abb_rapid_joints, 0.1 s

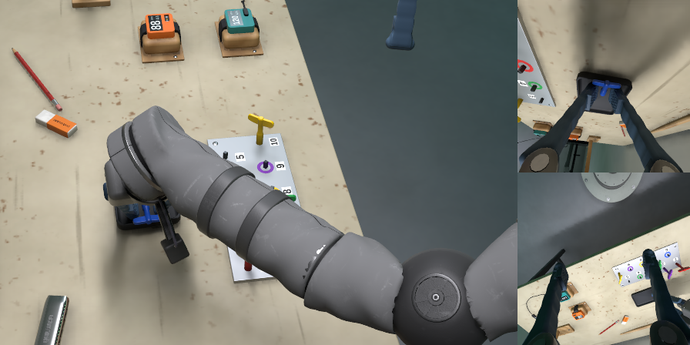R joints 88 37 -76 123 -129 127 -142, 399 -115 1036, 0 0 -100, -6 100 0, 124. L joints 58 22 -56 61 97 -81 -18, 694 94 822, 19 -46 -87, 93 38 0, 19. Camera 471 837 1678, 7 -69 -72, -99 -15 5
T_ROB_R: MoveAbsJ [88.3,37.1,-75.9,123.4,-128.9,127.0,-141.7], vmax, fine, tool0;
T_ROB_R: g_MoveTo 124.0;
T_ROB_L: MoveAbsJ [58.0,21.8,-56.3,61.3,97.2,-81.1,-18.1], vmax, fine, tool0;
T_ROB_L: g_MoveTo 19.1;

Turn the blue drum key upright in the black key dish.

T_ROB_L: MoveAbsJ [57.7,21.8,-56.2,61.2,97.0,-80.8,-18.4], vmax, fine, tool0;
T_ROB_L: g_MoveTo 7.1;
